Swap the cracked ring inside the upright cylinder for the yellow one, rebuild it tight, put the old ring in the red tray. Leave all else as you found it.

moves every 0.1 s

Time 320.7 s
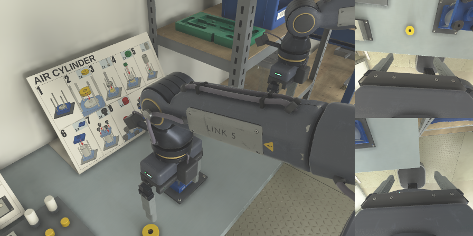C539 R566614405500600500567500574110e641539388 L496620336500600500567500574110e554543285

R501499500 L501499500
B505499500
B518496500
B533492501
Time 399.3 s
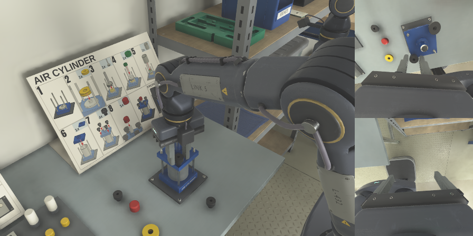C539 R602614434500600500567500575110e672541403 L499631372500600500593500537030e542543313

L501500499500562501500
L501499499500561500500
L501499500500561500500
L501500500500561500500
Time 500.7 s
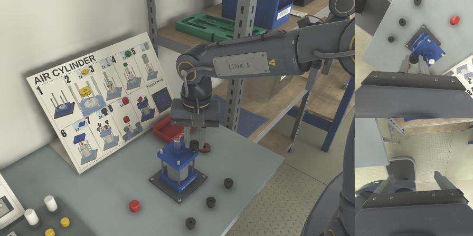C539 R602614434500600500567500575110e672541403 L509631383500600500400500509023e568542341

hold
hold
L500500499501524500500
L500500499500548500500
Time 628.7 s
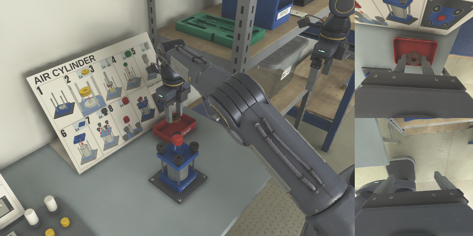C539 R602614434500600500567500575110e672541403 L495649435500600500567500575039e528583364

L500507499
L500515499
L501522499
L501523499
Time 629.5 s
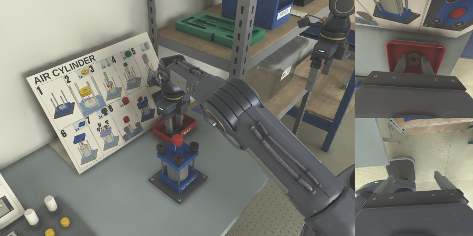C539 R602614434500600500567500575110e672541403 L495661435500600500567500575039e527586365

hold
L500499499500501500514
L500499499500501500510
hold
L501499499
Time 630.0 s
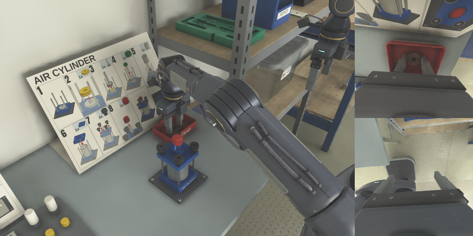C539 R602614434500600500567500575110e672541403 L495661435500600500567500574044e526586365

hold
hold
L500493499
L500483499
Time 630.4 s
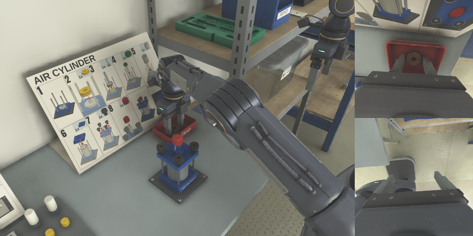C539 R602614434500600500567500575110e672541403 L495660435500600500567500574049e527586365

L501470499
L501457499
L503451495
L507453488e503477486
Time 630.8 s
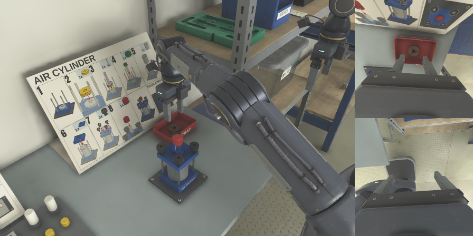C539 R602614434500600500567500575110e672541403 L495644435500600500567500574049e529580364

L514461479e502468476
L519467471e503461466
L520476470
L516482474500499500500
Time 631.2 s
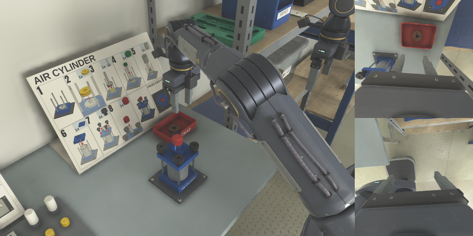C539 R602614434500600500567500575110e672541403 L502630424500600500567500574049e530565351

L510489483
L505495492
hold
hold
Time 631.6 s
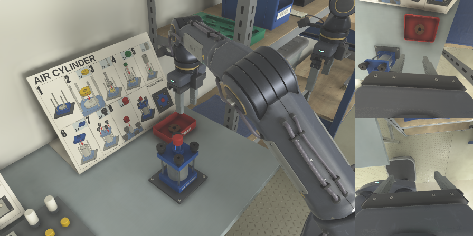C539 R602614434500600500567500575110e672541403 L505628420500600500567500575049e531561347

hold
hold
hold
hold
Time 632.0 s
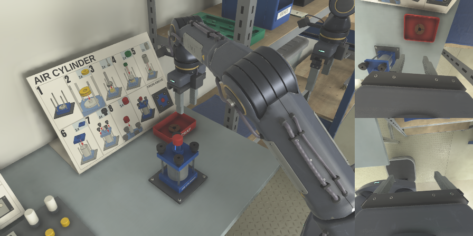C539 R602614434500600500567500575110e672541403 L505628420500600500567500575049e531561347

hold
hold
hold
hold
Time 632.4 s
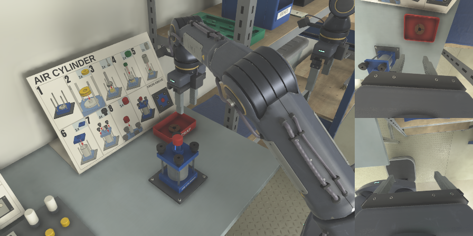C539 R602614434500600500567500575110e672541403 L505628420500600500567500575049e531561347

done
